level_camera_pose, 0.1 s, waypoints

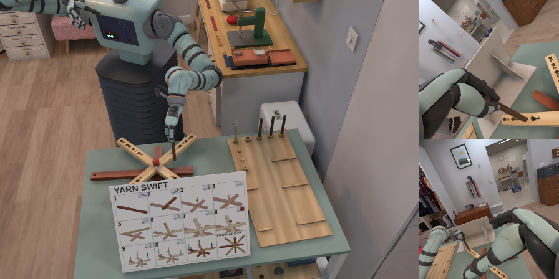R -436 686 1285, 85 42 -31, -33 -4 -94, 81, tips 13 -10 103, 18 89 104, 3 90 105. L -136 943 928, -1 99 -16, 12 16 98, 2, tips 13 -31 105, 20 -43 105, 5 -50 105. Base. Camera 1185, 0 72 70, 100 1 0
R391672571585542469467496406081t500500500i500500500m500500500 L466736482499599484512516598002t500500500i500500500m500500500 B500500500

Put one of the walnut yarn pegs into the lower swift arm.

R391672571585541469467495406081 L449740474498598482513518598000t500491497i500502499m501506498 B500499500
